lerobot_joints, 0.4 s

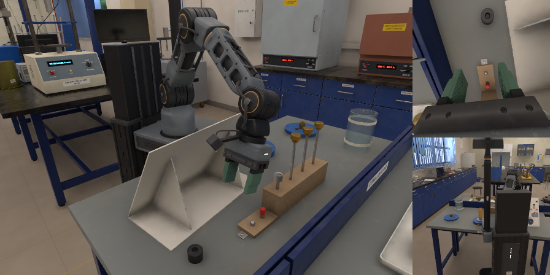R joints 27 35 90 -22 53 89, 493 -289 996, -8 -30 -95, -97 23 1, 56. Torso joints 539. Base. Camera 726 -755 1334, -53 75 -39, 83 56 -3
{"j1.pos": 27.5, "j2.pos": 34.9, "j3.pos": 90.4, "j4.pos": -22.2, "j5.pos": 52.7, "j6.pos": 88.9, "grip.pos": 60, "t1.pos": 539.3, "forward.pos": 0.0, "left.pos": 0.0, "turn_left.pos": 0.0}

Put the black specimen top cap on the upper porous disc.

{"j1.pos": 33.9, "j2.pos": 42.9, "j3.pos": 85.5, "j4.pos": -23.2, "j5.pos": 53.0, "j6.pos": 101.0, "grip.pos": 63, "t1.pos": 539.3, "forward.pos": 0.1, "left.pos": 0.0, "turn_left.pos": 0.0}
